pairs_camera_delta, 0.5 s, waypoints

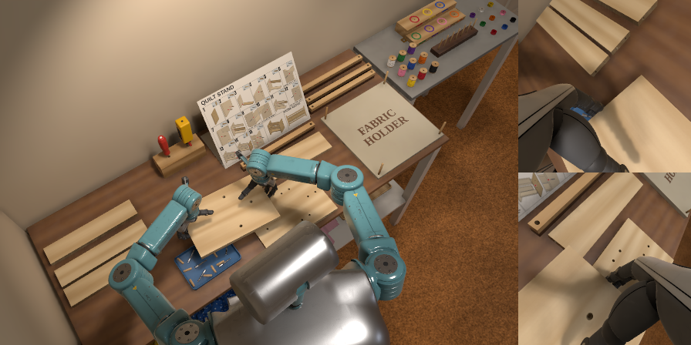R -15 79 1645, -44 66 61, 76 -9 65, 96, tips 15 -12 123, 21 107 124, 4 108 125. L -207 172 1598, 47 20 86, 73 -64 -25, 96, tips 16 12 123, 22 -104 125, 5 -106 126. Base. Camera 2397, -2 -51 -86

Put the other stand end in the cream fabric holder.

R: position x=-17 y=-1 z=-23 rotation rx=-1.3 ry=-2.9 rz=+0.8 grip=-6 thumb thumb_x=+0 thumb_y=+0 thumb_z=+0 index index_x=+0 index_y=-24 index_z=+5 middle middle_x=+0 middle_y=-27 middle_z=+1 | L: position x=+16 y=-17 z=-15 rotation rx=+1.2 ry=+2.6 rz=-0.4 grip=-8 thumb thumb_x=+0 thumb_y=+0 thumb_z=+0 index index_x=-1 index_y=+17 index_z=+4 middle middle_x=+0 middle_y=+21 middle_z=+0 | base forward=+0 left=+0 turn_left=+0.0
